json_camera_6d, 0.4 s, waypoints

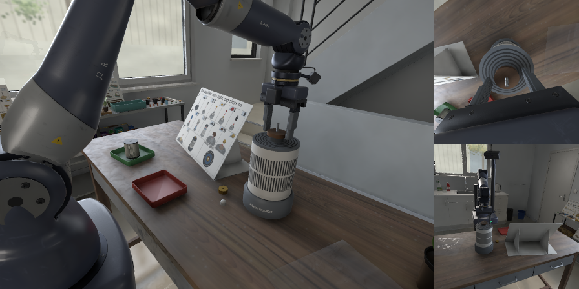R 163 -38 584, -3 92 39, 56 34 -76, 68. Base. Camera 438, 3 -92 -40
{"arm": {"position": [0.163, -0.038, 0.584], "rotation": [0.830, -0.194, 0.523, 0.557, 0.342, -0.757], "gripper": 0.068}, "base": [0.000, 0.000, 0.000]}

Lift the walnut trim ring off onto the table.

{"arm": {"position": [0.163, -0.038, 0.584], "rotation": [0.830, -0.195, 0.523, 0.557, 0.342, -0.757], "gripper": 0.030}, "base": [0.000, 0.000, 0.000]}
